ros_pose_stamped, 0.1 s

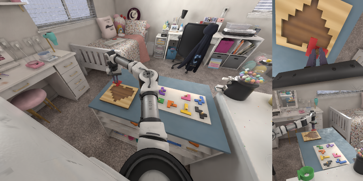R 724 458 97, 0 0 -100, -59 81 0, 11. Base. Camera 243 35 594, 64 31 -71, 43 -90 0
pose: {position: {x: 0.7243, y: 0.4577, z: 0.0966}, orientation: {x: -0.308, y: 0.951, z: -0.002, w: 0.001}}
gripper: {position: 0.0114}
base: {forward: 0.0000, left: 0.0000, turn_left: 0.000}

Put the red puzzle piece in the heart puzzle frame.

pose: {position: {x: 0.7216, y: 0.4724, z: 0.0840}, orientation: {x: -0.328, y: 0.945, z: -0.001, w: 0.005}}
gripper: {position: 0.0000}
base: {forward: -0.0002, left: -0.0001, turn_left: 0.000}
